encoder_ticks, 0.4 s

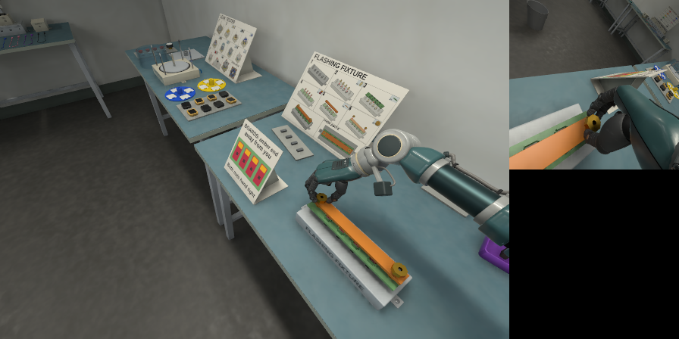R joints 78 28 -84 81 107 -63 -50, 547 35 103, -1 0 -100, -10 99 0, 21, tips 14 31 124, 24 67 125, 6 68 125, -10 40 64, -21 39 58. Torso joints 675. Base. Camera 128 34 598, 63 31 -71, 44 -90 0
2931,2370,1094,2975,3268,1331,1476,21,14,31,124,24,67,125,6,68,125,-10,40,64,-21,39,58,675,0,0,2048

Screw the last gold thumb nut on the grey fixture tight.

2979,2430,1004,3131,3034,1506,1974,6,19,62,110,21,50,120,5,53,119,-10,40,59,-20,40,54,676,0,0,2048
